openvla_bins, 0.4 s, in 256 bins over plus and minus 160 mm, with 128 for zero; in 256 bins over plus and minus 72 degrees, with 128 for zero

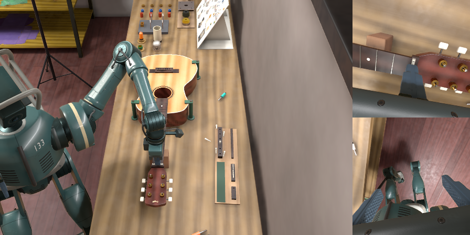R -545 239 1212, 2 72 69, -88 35 -33, 110. L -69 163 1590, 2 72 70, -2 70 -72, 0. Base. Camera 2132, -2 -72 -69

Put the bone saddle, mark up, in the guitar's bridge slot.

128 128 128 128 128 128 255 160 116 119 128 112 112 49 128 128 128
